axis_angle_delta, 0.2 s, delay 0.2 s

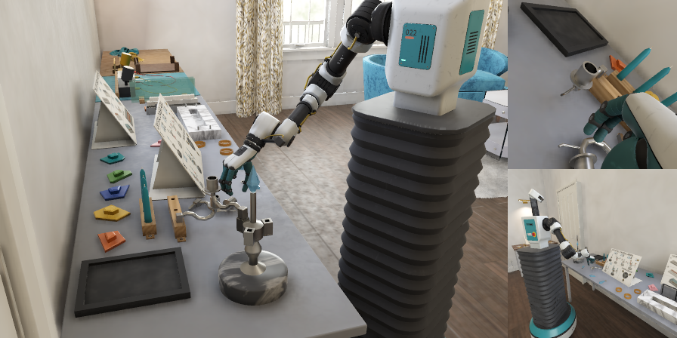R 324 -405 80, 12 2 -99, 98 -18 11, 41, tips 15 19 124, 24 75 125, 7 75 125, -10 41 66, -21 39 60. Base. Camera 1182 508 697, -66 -64 -40, -70 71 0

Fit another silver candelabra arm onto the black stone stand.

position: 0.7 -0.5 0.1; rotation: 0.35 -0.20 -0.91 18.5; gripper: 4.1; thumb: 0.0 0.0 0.0; index: 0.0 0.0 0.0; middle: 0.0 0.0 0.0; ring: 0.0 0.0 0.0; little: 0.0 0.0 0.0
base: 0.0 0.0 0.0
